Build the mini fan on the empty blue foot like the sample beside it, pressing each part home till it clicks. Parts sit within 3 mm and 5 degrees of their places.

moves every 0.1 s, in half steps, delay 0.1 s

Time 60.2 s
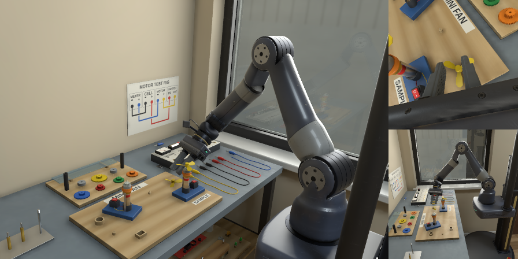C519 R489634510439567457442500581028e557528494

hold
R498500500
R492516498
R487532495
R491536496500498500500
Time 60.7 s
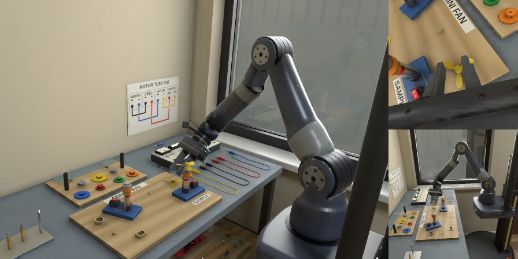C519 R489636510439567457442500581028e556529494

R496528499
R500514500
R500504498
hold
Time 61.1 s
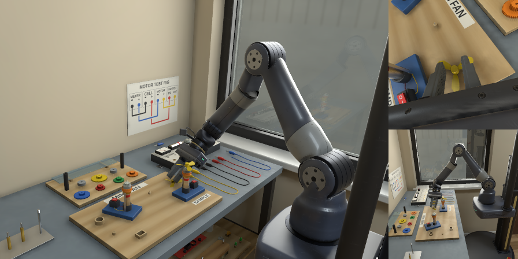C519 R487642509440567456441500581028e553532497

hold
R502498499500500500472
hold
hold
